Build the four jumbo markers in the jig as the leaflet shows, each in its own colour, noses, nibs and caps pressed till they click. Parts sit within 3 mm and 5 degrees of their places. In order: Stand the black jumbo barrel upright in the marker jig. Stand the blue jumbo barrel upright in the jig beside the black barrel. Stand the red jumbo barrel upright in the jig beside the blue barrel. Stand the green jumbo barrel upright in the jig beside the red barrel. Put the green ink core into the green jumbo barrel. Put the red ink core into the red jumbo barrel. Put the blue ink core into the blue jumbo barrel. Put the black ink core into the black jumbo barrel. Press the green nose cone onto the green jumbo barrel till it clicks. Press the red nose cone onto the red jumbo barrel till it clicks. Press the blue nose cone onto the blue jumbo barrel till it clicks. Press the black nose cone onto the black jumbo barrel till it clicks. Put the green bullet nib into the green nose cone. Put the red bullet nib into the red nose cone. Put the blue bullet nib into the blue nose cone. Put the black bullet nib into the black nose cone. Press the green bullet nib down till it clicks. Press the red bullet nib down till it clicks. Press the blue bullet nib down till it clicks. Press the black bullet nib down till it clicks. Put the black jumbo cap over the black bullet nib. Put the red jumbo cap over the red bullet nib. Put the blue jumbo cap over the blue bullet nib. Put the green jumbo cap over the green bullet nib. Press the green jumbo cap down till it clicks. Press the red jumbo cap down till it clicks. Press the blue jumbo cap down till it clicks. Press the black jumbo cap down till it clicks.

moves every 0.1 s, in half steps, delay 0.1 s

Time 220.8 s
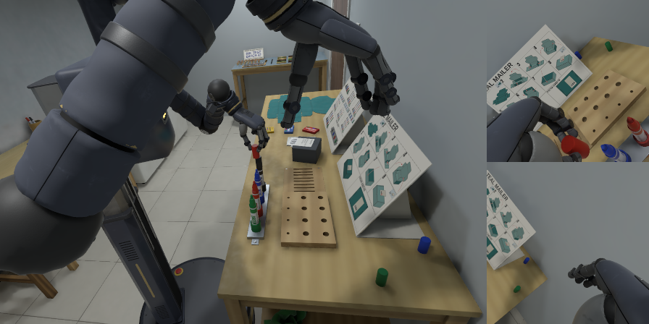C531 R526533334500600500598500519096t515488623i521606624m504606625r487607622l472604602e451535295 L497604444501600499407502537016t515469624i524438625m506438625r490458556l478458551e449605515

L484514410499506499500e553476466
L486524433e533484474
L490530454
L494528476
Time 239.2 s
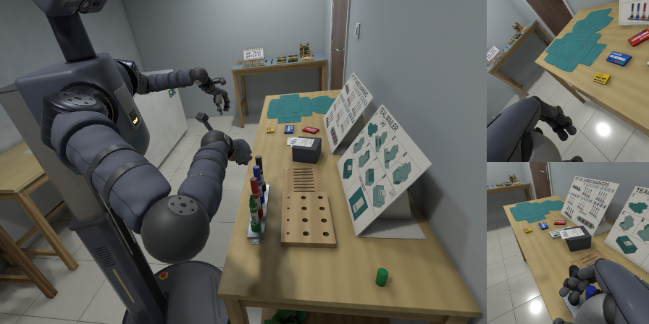C531 R477607437464578552583501555027t515526624i524568625m506568625r490540566l479539560e469563318 L462606556500600500451500413028t515475624i523432626m506432625r490460566l478461560e373563559

R501496504506508521500
R501492506508512525500e504492499
R501490506509514531500e504490499
R505488505510516537500e502492498
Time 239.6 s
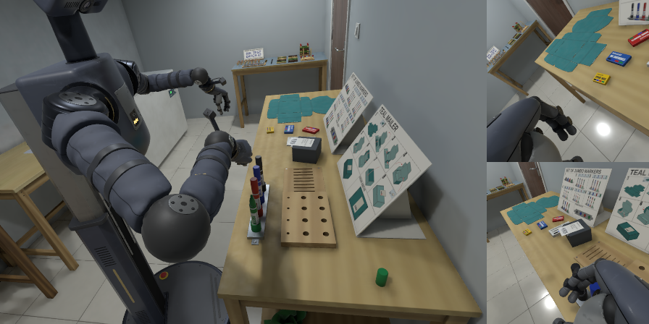C531 R477605438456568559586513549027t515526624i524568625m506568625r490540566l479539560e469563317 L463607556500600500451500413028t515475624i523432626m506432625r490460566l478461560e373563559

R509484507513520540500e502490498
R513480506516524546500e502488498
R517476507517526550500e502490498
R526474508517530554500e502492498
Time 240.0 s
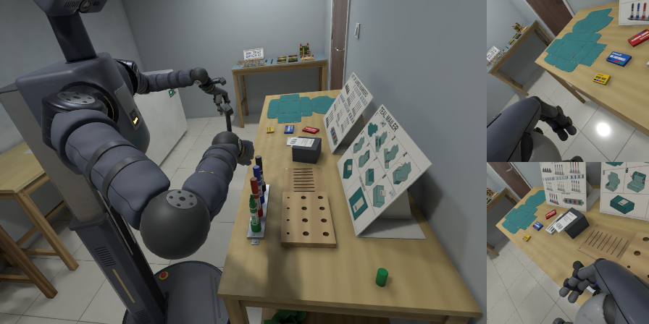C531 R479600440447544573584538538027t515526624i524568625m506568625r490540566l479539560e470561317 L463607556500600500451500413028t515475624i523432626m506432625r490460566l478461560e373563559

R534468507520532558500e502490498
R543466505520536561500e504486497
R553462501523540565500e504482497
R564460497525542567500e502486498
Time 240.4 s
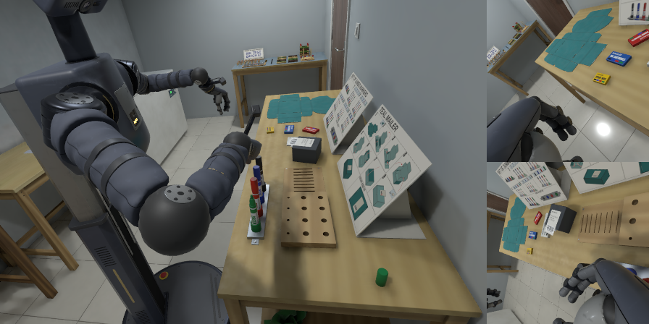C531 R488592442457509590567569526027t515526624i524568625m506568625r490540566l479539560e470558317 L463607556500600500451500413028t515475624i523432626m506432625r490460566l478461560e373563559

R576462491528544568500e502486498
R585462486530548572500e502486498
R596464478533552574500e502486498
R602468467535554573500e502484498
